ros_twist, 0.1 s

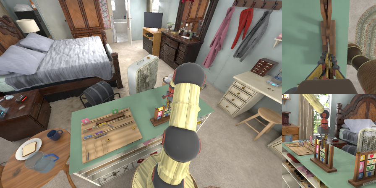R 376 -465 173, 0 0 -100, -97 26 0, 3. Base. Camera 40 134 954, 56 -45 -69, -63 -78 0

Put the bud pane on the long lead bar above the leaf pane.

twist: {linear: {x: 0.000, y: 0.000, z: 0.000}, angular: {x: 0.00, y: 0.00, z: 0.00}}
gripper: {position: 0.021}
cmd_vel: {linear: {x: 0.000, y: 0.000}, angular: {z: 0.00}}
